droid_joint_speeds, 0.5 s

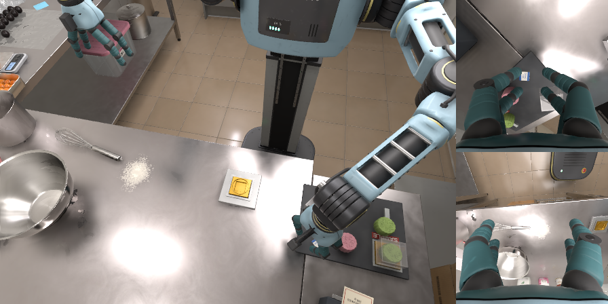R joints 19 116 -5 105 118 -97 -78, 361 -447 1168, 0 0 -100, 0 100 0, 112, tips 19 -66 131, 19 66 131, -19 66 131, -19 -66 131. L joints 88 25 -100 62 -86 79 -92, 590 170 930, 0 0 -100, -62 -78 0, 30, tips 19 23 131, 19 -24 131, -19 -23 131, -19 24 131. Torso joints 729. Base. Camera 788 69 1574, -48 -22 -85, -32 95 -7

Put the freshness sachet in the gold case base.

[0.00, 0.00, 0.00, 0.00, 0.00, 0.00, 0.00, 0.00, 0.000, 0.000, 0.000, 0.000, 0.000, 0.000, 0.000, 0.000, 0.000, 0.000, 0.000, 0.000, -0.03, 0.00, 0.00, -0.05, 0.00, -0.02, -0.08, 0.73, 0.000, 0.000, 0.000, 0.000, 0.000, 0.000, 0.000, 0.000, 0.000, 0.000, 0.000, 0.000, 0.000, 0.000, 0.000, 0.000]
